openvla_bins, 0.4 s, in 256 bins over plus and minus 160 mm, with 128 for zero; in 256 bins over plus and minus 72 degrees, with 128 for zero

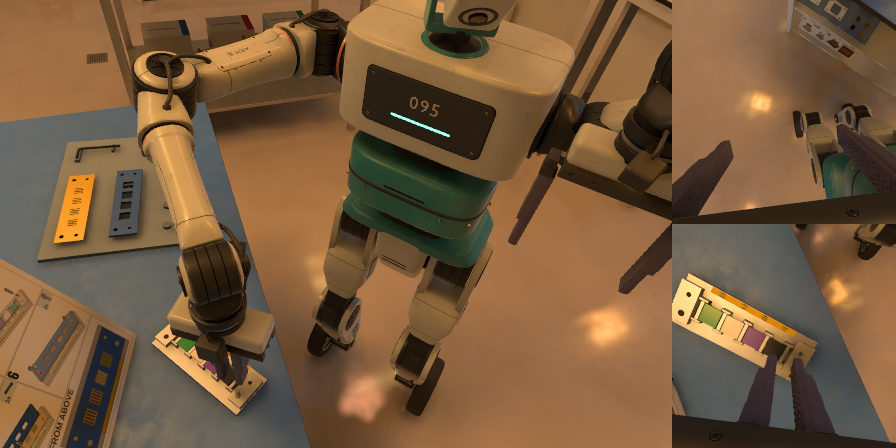R -160 228 701, -8 67 74, 96 25 -13, 19. L 297 41 575, -7 67 74, -86 -42 29, 128. Base. Camera 745, 7 -67 -74

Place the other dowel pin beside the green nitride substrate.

101 74 172 128 127 127 37 128 128 128 128 128 128 255 128 128 128
